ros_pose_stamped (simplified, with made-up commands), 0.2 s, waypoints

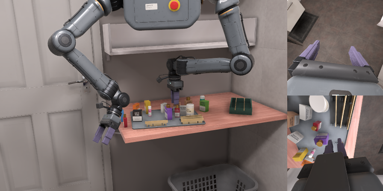R 177 -41 125, 2 -1 -100, -87 -49 -2, 18. L -204 271 53, -59 33 -74, 70 67 -26, 94. Base. Camera -1236 -111 536, 95 17 -25, 16 -99 -4
right_pose: {position: {x: 0.1773, y: -0.0407, z: 0.1252}, orientation: {x: -0.863, y: 0.506, z: -0.012, w: 0.003}}
right_gripper: {position: 0.0176}
left_pose: {position: {x: -0.2042, y: 0.2708, z: 0.0531}, orientation: {x: -0.407, y: -0.839, z: -0.023, w: 0.362}}
left_gripper: {position: 0.0940}
base: {forward: 0.0000, left: 0.0000, turn_left: 0.000}

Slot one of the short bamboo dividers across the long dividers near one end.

right_pose: {position: {x: 0.1488, y: 0.0029, z: 0.1252}, orientation: {x: -0.835, y: 0.550, z: -0.009, w: 0.005}}
left_pose: {position: {x: -0.2041, y: 0.2708, z: 0.0530}, orientation: {x: -0.406, y: -0.839, z: -0.023, w: 0.362}}
base: {forward: 0.0001, left: 0.0000, turn_left: 0.000}
